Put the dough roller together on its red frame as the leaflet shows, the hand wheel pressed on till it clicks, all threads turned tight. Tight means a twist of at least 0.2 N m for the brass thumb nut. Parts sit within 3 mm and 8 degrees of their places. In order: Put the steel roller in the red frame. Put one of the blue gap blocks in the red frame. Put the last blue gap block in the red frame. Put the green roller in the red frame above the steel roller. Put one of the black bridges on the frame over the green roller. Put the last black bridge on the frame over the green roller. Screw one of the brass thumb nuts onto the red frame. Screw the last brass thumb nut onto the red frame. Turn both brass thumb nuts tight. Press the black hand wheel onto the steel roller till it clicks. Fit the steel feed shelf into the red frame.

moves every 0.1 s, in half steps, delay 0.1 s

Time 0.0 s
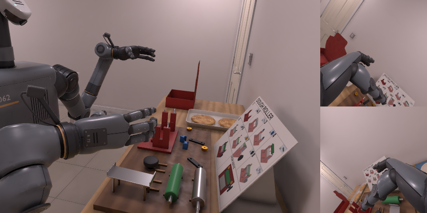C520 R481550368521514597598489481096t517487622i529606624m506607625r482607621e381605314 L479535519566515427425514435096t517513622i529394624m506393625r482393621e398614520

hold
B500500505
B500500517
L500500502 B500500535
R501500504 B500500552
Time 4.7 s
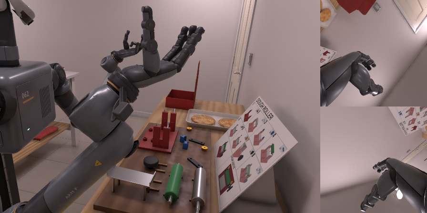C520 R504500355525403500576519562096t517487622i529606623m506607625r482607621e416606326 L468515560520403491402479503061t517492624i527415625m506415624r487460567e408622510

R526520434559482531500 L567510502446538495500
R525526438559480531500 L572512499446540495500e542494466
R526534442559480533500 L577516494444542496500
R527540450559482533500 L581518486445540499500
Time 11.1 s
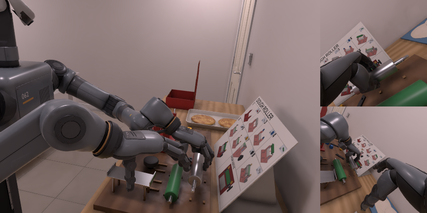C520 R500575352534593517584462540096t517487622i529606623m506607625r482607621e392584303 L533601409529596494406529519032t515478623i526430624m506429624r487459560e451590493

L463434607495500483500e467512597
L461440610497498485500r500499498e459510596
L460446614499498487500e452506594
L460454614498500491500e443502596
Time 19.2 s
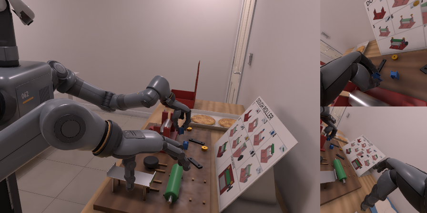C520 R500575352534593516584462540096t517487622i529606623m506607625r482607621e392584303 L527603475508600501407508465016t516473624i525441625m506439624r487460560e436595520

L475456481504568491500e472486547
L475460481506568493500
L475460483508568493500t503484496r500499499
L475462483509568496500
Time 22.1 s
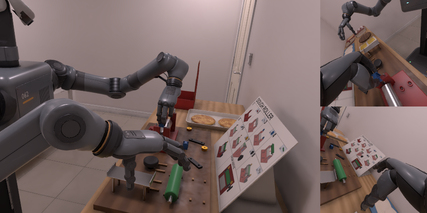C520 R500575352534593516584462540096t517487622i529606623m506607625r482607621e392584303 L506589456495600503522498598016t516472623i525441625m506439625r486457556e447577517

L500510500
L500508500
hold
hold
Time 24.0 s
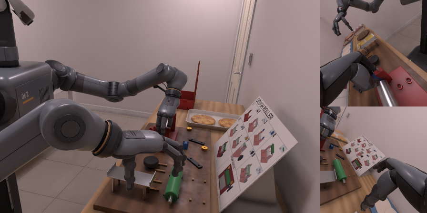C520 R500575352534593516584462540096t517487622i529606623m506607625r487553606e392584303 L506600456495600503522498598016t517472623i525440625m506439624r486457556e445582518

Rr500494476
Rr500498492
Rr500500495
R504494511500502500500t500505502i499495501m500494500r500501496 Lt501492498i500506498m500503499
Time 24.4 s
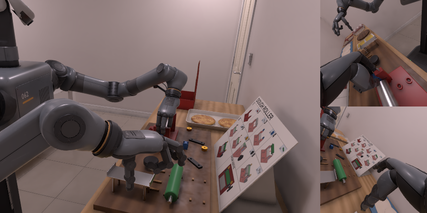C520 R500575352534593516584462540096t517487622i529606623m506607625r487539570e392584303 L506600456495600503522498598016t517472623i525440625m506439625r486457556e445582518

R509482526500508498500t500511502i499489501m500489500 L500502502t500501500i500501500m500501500
R518490553499520496500t500511502i499489501m500488500 L500504502i500499500m500499500
R527518583499532496500t500510500i499488500m500488500e547480502 Lt500501500i500498500m500498500
R536544603498538498500t500510500i499490500m500489500e578500516 L502488502t500502500i500498500m500497500
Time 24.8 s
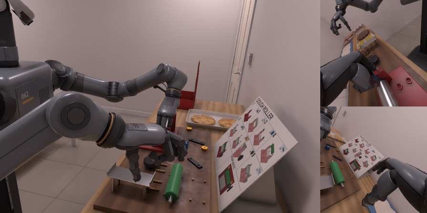C520 R502573357536592514586461534083t517497624i528595625m506597625r487540567e395581303 L506601456495600503522498598019t517474624i525439626m506438625r486457556e445582518

R538558610500538502500t500509500i500496500m500495500e603520534 L502466500t500503500i500498500m500497500
R539566608503538507500t500504500i500497500m500496500e619538558 L508438502498500498500t500508500i501488499m500491500r500502504
R537574606502536511500t500504500i500498500 L517416506497498493500i501487499m500491500r500503506
R532578603501534516500t501518499i499490500m500490499r500501498 L537424510496498489500t500504500i501491499m500493500r500502507
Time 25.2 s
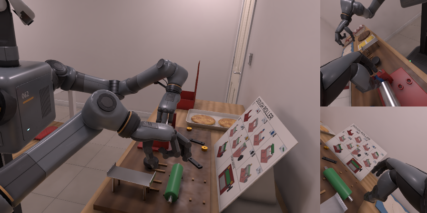C520 R510584380537593504593463508064t517507624i527587625m506588625r487540567e416584310 L507594457495600503522498598027t517477624i525434625m506433625r486458557e446579517

R529582596500532520500t500501500i500499500m500498500r500501500 L560456517497498485500t499500500i500498500r500501506
R526580579500526518500m500502500r500500501 L579502521497498487500r500500504
R518570551501518513500 L589548525499498494500t500499500r500500503
R509548524501510506500m500502500 L579584521502498502500
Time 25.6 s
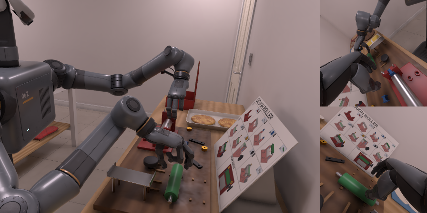C520 R516601399524597498596476485055t517512624i527584625m506584624r487541566e436592330 L519584460504600500520499598038t517481624i526426625m506426625r487460565e451572513

R503520507i500501500 L561604513503498507500
L540602506501498506500
R498500500 L520584504
R500500502 L507556506
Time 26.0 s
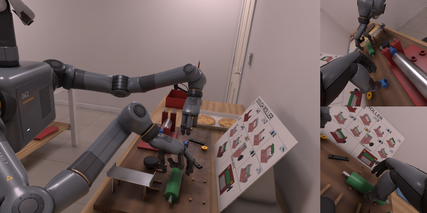C520 R517607403521598497596478481060t517509624i527585625m506585624r487540567e438595335 L532604464500600500519500598038t517480623i526426625m506426625r487460567e455571503

L501524504502500500500
hold
hold
hold
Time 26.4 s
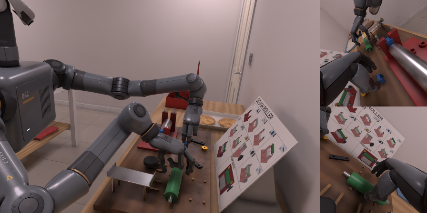C520 R517607403521598497596478481060t517508624i527585625m506585624r487540567e438595335 L533611464499600501519499598038t517480623i526426625m506426625r487460567e455573501

R500500500500500502500
R498502500t500502500i500498500m500497500 L500502500t500497500i500504500m500503500
R498516498500500500500t500504500i500496500m500495500 L498514500500504500500t500495500i499506500m500506500
R499530494i500496500m500495500 L496528499500508500500i499506500
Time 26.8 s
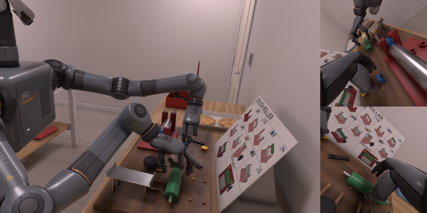C520 R517608403521598497596479481060t517509624i527585625m506585624r487540567e438595335 L533611464499600501519499598036t517480624i526427625m506427625r487460567e455573501

R500534492t500504500i500495500m500495500 L498530500t500496500i499506500m500506500
R499532494t500503500i500495500m500495500e488504489 L500522502t500496500i499506500m500506500
R498526498t500504500i500495500m500495500 L500512502t500496500i499506500m500506500
R498518500i500495500m500495500 Lt500496500i499507500m500506500
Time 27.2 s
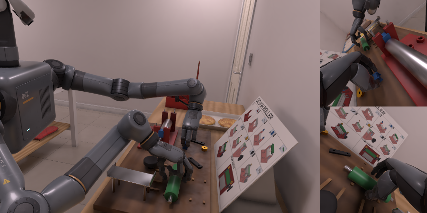C520 R517614402521598497596479481049t517513624i526579625m506578624r487540567e436596333 L532616464499600501522499598023t517474624i525435625m506435625r487460567e455574500

R498512500t500504500i500495500m500495500 Lt500499500m500506500
R500504500t500504500i499494500m500495500 Lt500495499i500504499m500503499
Rt500505500i499494500m500501500 Lt501488497i500505497m500504497r500500497
Rt500505500i499494500m500502500 Lt502482495i500507497m500505496
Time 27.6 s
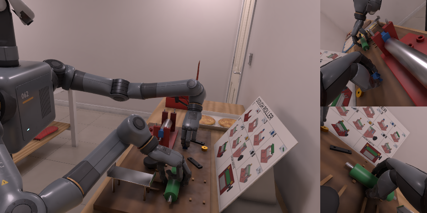C520 R517617401521598497596479481038t517518624i526572625m506572625r487540567e435597333 L532617464499600501522499598018t517474624i525439625m506439625r487460566e455574500

Rt500510498i500495499m500495499r500500499 Lt502484495m500506497r500500497
Rt503531491i499484496m500483495r500500497 L498496500500502498500t501484495i499509497m500508497r500500497
Rt506547479i498475491m500475490 L495478503499502496500r500500497
R500496500t507551475i498472489m500475489r500500497 L491454512499500494500t501485496r500500497
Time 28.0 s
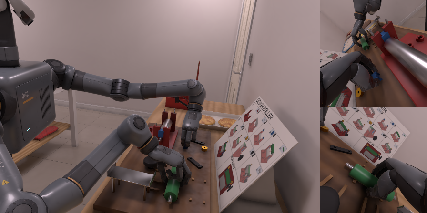C520 R517617401521598497596479481033t517521624i526571625m506571624r487540565e435597333 L532616465500600501523499597016t517471623i525439625m506439624r487460562e455575501

R500480502t507552473i497469488m500473488r500500497 L480426537499500484500e475502568
R500462502r500500497 L466408556499500475500r500499497e462504592
R498448502r500500497 L457402571499500477500e456496591
R496448501r500500497 L455404578499502485500
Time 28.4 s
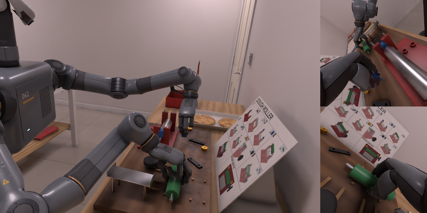C520 R517614401521598497596479481032t516522623i526570625m506571624r487540562e436596333 L529603471511599501523496597016t517472623i525439625m506439625r487459559e450575513

R498466498 L456408585500502498500t502484496r500499498
R500488498t509551473m500472487r500501497 L456420585500502510500e478448548
L461452580500502520500e483434541
L469486569501502527500e486444526
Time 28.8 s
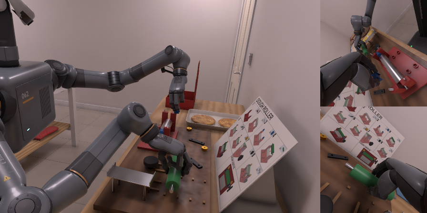C520 R517607401521598497596479481032t516522623i526570625m506571624r487541558e438594333 L518582491514599501524496597016t517472623i525439625m506439625r487458556e442565529

Rr500501499 L480522547499500522500e491472514
L489544524499500512500e494500509
R500498500 L496536509501500506500e495510503
Le500502500
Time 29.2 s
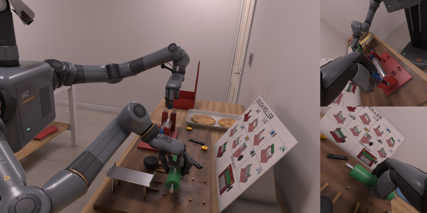C520 R517607401521598497596479481032t516522623i526570625m506571624r487542557e438594333 L514587500500600500524500597016t517472623i525439625m506439625r487458556e440563532

hold
hold
hold
hold
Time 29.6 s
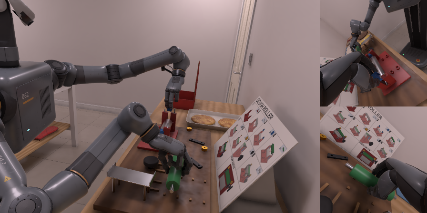C520 R517607401521598497596479481032t516522623i526570625m506571624r487542557e438594334 L514588500500600501524500597016t517472623i525439625m506439625r487458556e440563531

L498500498502500500500
L499502496504500503500
L499502496504500503500
L498504498
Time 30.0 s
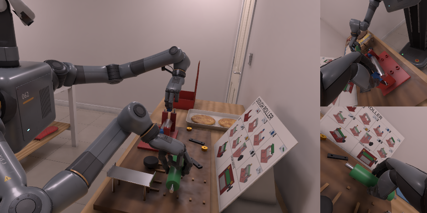C520 R517607401521598497596479481032t516522623i526570625m506571624r487542557e438594334 L514588499498600502524498597016t517472623i525439625m506439625r487458556e441563531

Rt510551473r500501500 L498508500
L498510502
L500510500
L500510500
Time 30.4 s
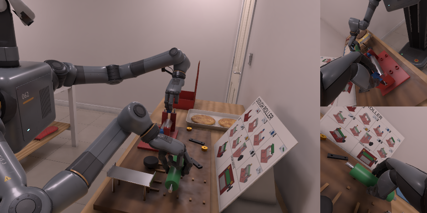C520 R517607401521598497596479481032t518522624i526570625m506570624r486543557e438594334 L514590499498600503524498597016t517472623i525439625m506439625r487458556e440564531

hold
L498502500
hold
hold
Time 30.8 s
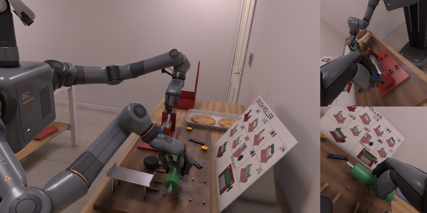C520 R517607401521598497596479481032t518522624i526570625m506570624r486543557e438594334 L514591499498600503524498597016t517472623i525439625m506439624r487458556e440564531

hold
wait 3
L498516498
L498534498
L498542500
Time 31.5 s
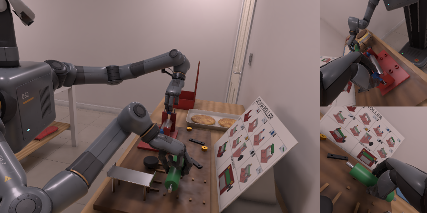C520 R517607401521598497596479481032t518522624i526570625m506570624r486543557e438594334 L514592499498600503524498597016t517472623i525439625m506439624r487458556e440564531

L498538500
L498522500
L498506500
hold
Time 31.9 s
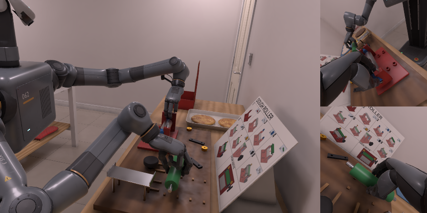C520 R517607401521598497596479481032t518522624i526570625m506570624r486543557e438594334 L514600499498600503524498597016t517472623i525439625m506439624r487458556e439568531

hold
R497472514503500495500 L498500500t501492498i500504499m500503499
R493448533504500491500 L498502500t500501500i500501500m500501500
R489432561506500483500 Li500499500m500499500
R486430585507502477500e538488551 L498498500t500501500i500498500m500498500
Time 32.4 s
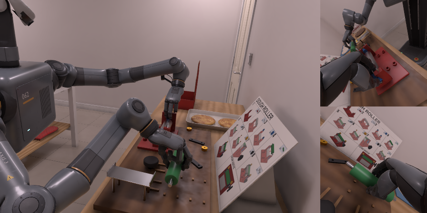C520 R516600406526597499595475480032t518522624i526570625m506570624r486543557e441593338 L514600499498600503524498597019t517474624i525438625m506439625r487458556e439568532

R485434601505502475500e543484566 L500480500t500501500i500497500m500497500
R484442607505502477500e544484575 L502456502498498500500t500502500i500497500m500497500
R485448611504502480500e543480587 L507432506494494499500t500507500i501491500m500491500r500501504
R484452613501502484500t506552473m500474488e539478596 L518420514488486499500t500505500r500501505
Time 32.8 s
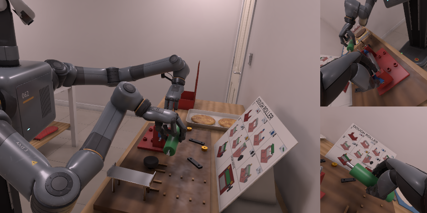C520 R514587428542591503589459477032t518522624i526570625m506570624r486543557e451590354 L514594499498600502523499597024t517476624i525435625m506435625r487458556e440564531

R486460618500500490500e533470605 L537418526478474499500t500502500r500501505
R485468619497500493500e526464610 L552426535467462499500r500501506
R487476622494502499500e517458616 L559442539462458498500r500501505
R487488620491502504500e504458617 L558462537462460498500r500500504
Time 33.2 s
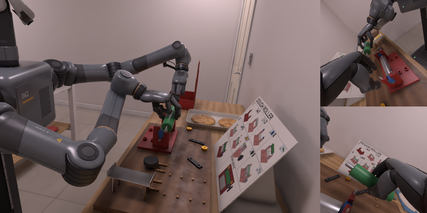C520 R511579453548587501585453477032t517522624i526570625m506570624r486543557e456582378 L523577504501598482501518598035t517479624i526428625m506428625r487460564e444558528

R487510612490500508500e492466609 L545480528469468500500
R488532598490500508500e483476592 L530494521480476500500
R493546562494500507500e489482553 L516500510490486500500
R498548528e497492516
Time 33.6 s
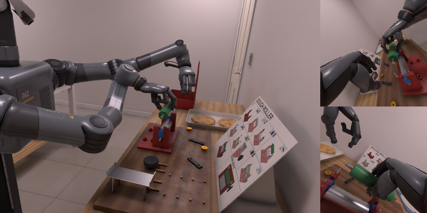C520 R509582475544590494587456479032t517522624i526570625m506570624r486543557e454577396 L532574509507593464482536591034t517479624i526428625m506428625r487460567e445556526

R501532504e500500498
L499498494
R498498498500500500500
L498500502
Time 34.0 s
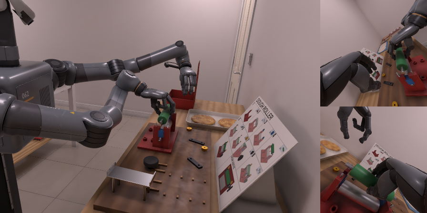C520 R508589478543590494588457480032t517522624i526570625m506570624r486543557e454576398 L533574509507593463480537591034t517479624i526428625m506428625r487460567e445556526

hold
hold
Lt500503501i501495501m500504498
Lt499514502i501484502m500517487
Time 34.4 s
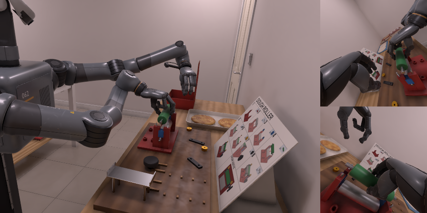C520 R508589478543590493588457480032t517522624i526570625m506570624r486543557e454576398 L532574510507593463480537591034t517479624i526428625m506428625r487460567e445556526

L498498500t500525500i503474500m500526469
Lt500528497i502474497m500521460
Lt501521496m500510467
Lm500503485
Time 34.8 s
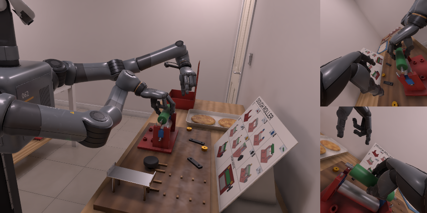C520 R508589478543590494588457480032t517522624i526570625m506570624r486543557e454576398 L532574510507593463480537591062t517506624i529399625m506456587r487460567e445556526

Lm500501494
Lt500501500i500499500m500500497
Lm500499497
hold
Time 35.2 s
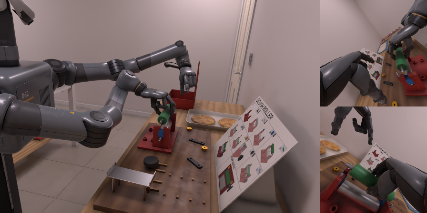C520 R508589478543590494588457480032t517522624i526570625m506570624r486543557e454576398 L532574509507593463480537591071t517513622i529395623m506457577r487460567e445556526

R500500500500498500500
R500502502498496502500
R500506502496494501500
R500508502
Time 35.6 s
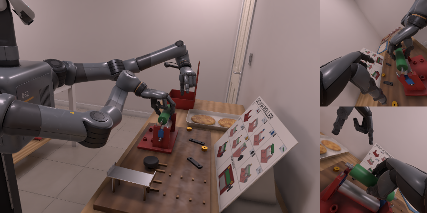C520 R508590479542590493588457481032t517522624i526570625m506570624r486543557e454576398 L532574510507593463480537591071t517513622i529395624m506456575r487460567e445556526

R500514500
R498524498
R498528498
R500520500
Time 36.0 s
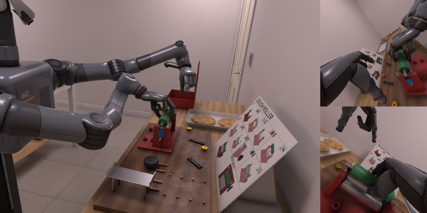C520 R508593479542590493589457484032t517522624i526570625m506570624r486543557e454577397 L532574510507593463480537591071t517513622i529395624m506456575r487460567e445556526

R500510500
hold
hold
hold
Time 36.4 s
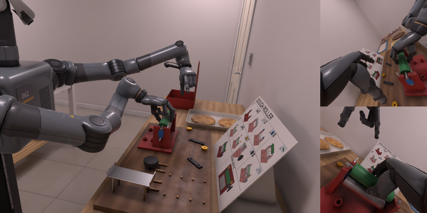C520 R509597479542590493589457483032t517522624i526570625m506570624r486543557e453579397 L532574509507593463480537591071t517513622i529395624m506456575r487460567e445556526

hold
hold
R496496499
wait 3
R496500501t505537486i498479493m500482493 Lt499497501i499508501
Rt501509498i500495499m500495499 Lt499496501
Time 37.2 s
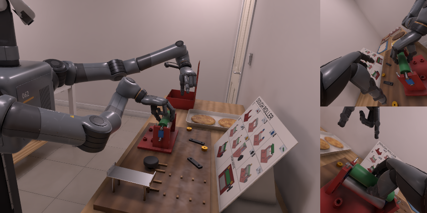C520 R509597478542590493589457483032t517522624i526570625m506570624r486543557e453579397 L532574509507593463480537591071t517513622i529395624m506456575r487460567e445556526

Rt500499500i500501500m500501500 Lt500495501
R494496501t500499500i500501500m500501500 L499498496500500498500
R487478501t500499500i500501500m500501500 L501500478502496490500t500497500
R482460500t500499500i500501500m500501500 L499504455506490481500
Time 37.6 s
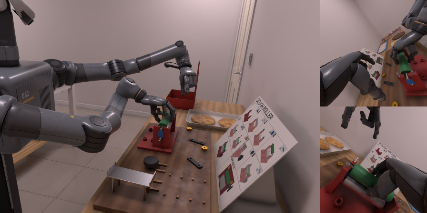C520 R508596479542590493589457483037t517519624i526573625m506573625r486543557e453579397 L533574509509593464480537591061t517507623i528403625m506456575r487460567e445557526

R481448492500498500500t500494499i501505499m500506499r500499502e510482490 L499520428508484473500
R486444477502496498500t500491500i501510500m500511500r500498506e516482475 L501538406509482469500
R496450442503492496500t500492500i501509500m500510500r500497507 L505554391508480473500
R502460404503488495500m500505500r500499506 L507564379506476479500
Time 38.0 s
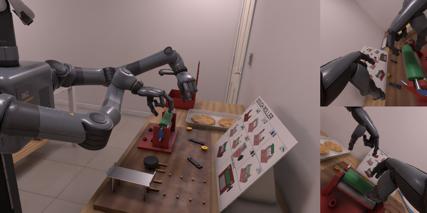C520 R505584473544590496589456486054t517511623i527582625m506583625r487541562e456576391 L535582490533591474475535590060t517506623i528403625m506456575r487460567e432570537

R507476381503486495500m500501500r500500504 L510568375506476491500e490528500
R508490375503484495500m500499500 L510568375508476502500
R508502375502482498500t500501500r500500502e483520355 L513566380510476512500
R509508377500482502500t500501500 L514570382509476524500
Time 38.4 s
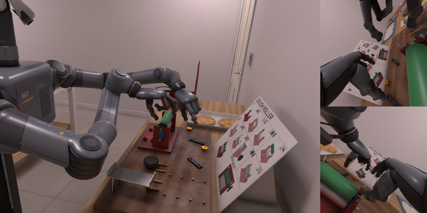C520 R506581447547588504588453496057t517510623i527583625m506583625r487541566e456582361 L537597465536592487459528587060t517506623i528403625m506456575r487460567e435575533

R511512378499484504500 L518570385511476535500
R513518380497484505500 L519574390513476544500
R512522382496484507500e431498379 L515566407514480542500
R512526384496484509500e425486390 L510554431511486533500
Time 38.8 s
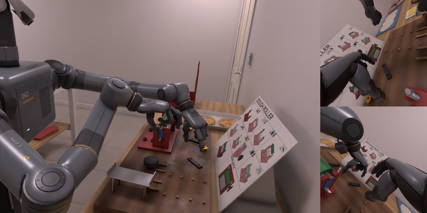C520 R509584425544589507589455506056t517510624i527583625m506583625r487541567e447584340 L540610444512599497442509581060t517506623i528403625m506456575r487460567e447576519

R508526406494488509500e434482415 L506532462506492520500
R506524434494492507500 L503512486
R503516464497494505500 L500502502
R502508488500498502500
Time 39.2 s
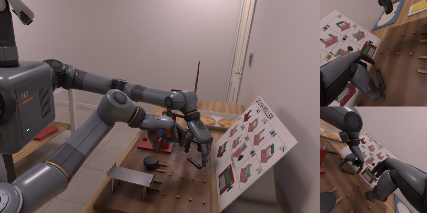C520 R510589406538592508591461515056t517510623i527583625m506583625r487541567e433581321 L540616437500600501437499578060t517506623i528403625m506456575r487460567e453575506

R500502498
hold
hold
L500500500
R500500500 L500500498
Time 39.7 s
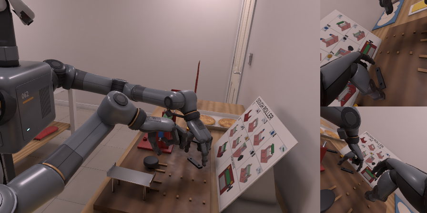C520 R510590406538592508591461516056t517510623i527583625m506583625r487541567e432581319 L540616438500600501437499578060t517506623i528403625m506456575r487460567e453575507

R502500498
R502502498
hold
hold
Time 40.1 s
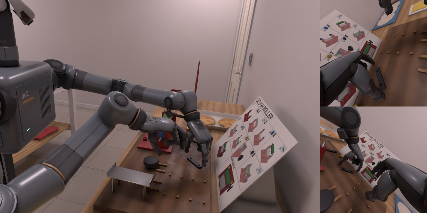C520 R511590406538592508591461516056t517510623i527583625m506583625r487541567e432581319 L541616437500600501437499578060t517506623i528403625m506456575r487460567e453575506

R500498502 L502510502t500497500i500503500
L502522502t500493500i499507500
L502526502
L500520500t500493500i499507500
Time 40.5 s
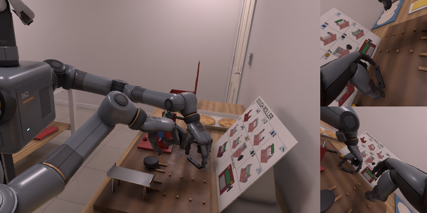C520 R511590406538592508591461516056t517510623i527583625m506583625r487541567e432581319 L541620438500600501437499578051t517500623i528409625m506456575r487460567e453577506

Lt500493500i499507500
L500502500502502500500t500493500i499507500
L500498500t500496501i500503501
L500498500500500500500t501492501i500507501m500500498r500500498
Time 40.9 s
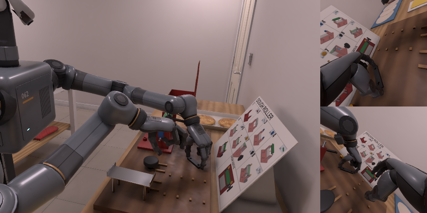C520 R511590406538592508591461516056t517510623i527583625m506583625r487541567e432581319 L541621438500600502438498578046t516496623i527412625m506456575r487460567e453577505

Li499508500m500500497r500500497
Lm500500497
Lm500500497r500500497
L500496500m500500497r500500497
